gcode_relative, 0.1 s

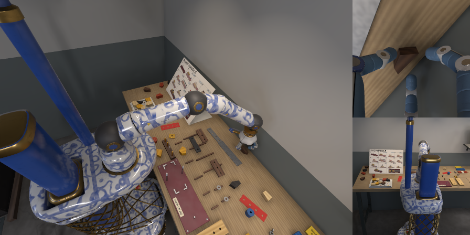R 725 -131 47, 22 2 -97, 97 9 22, 47, tips 0 -31 147, 28 16 147, -27 16 147. Base. Camera 109 -413 842, 32 60 -74, 90 -43 4

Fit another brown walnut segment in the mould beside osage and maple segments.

G91 G1 X0.9 Y-0.2 Z-5.2 A-0.1 B-0.2 C-0.3 S46.9
